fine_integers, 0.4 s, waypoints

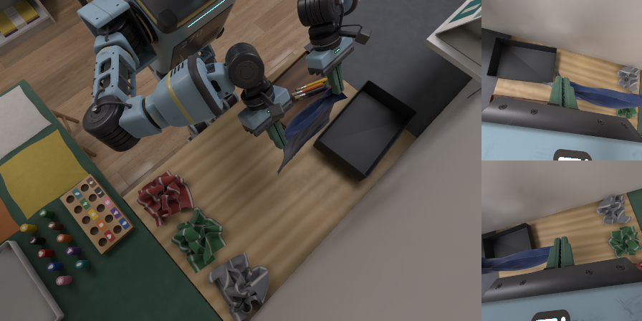R 601 -171 386, 60 0 -80, -4 -100 -3, 2. L 601 47 382, 59 -1 -81, 0 -100 1, 3. Base. Camera 721 -421 1004, -23 23 -94, 70 71 0
60091,-17113,38640,-29627,798,-9976,166,60072,4671,38246,29795,-42,9763,260,0,0,0

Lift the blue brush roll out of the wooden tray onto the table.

62709,-21981,37660,-29561,797,-10158,0,62566,-31,37283,29683,-26,9960,383,3,3,-1
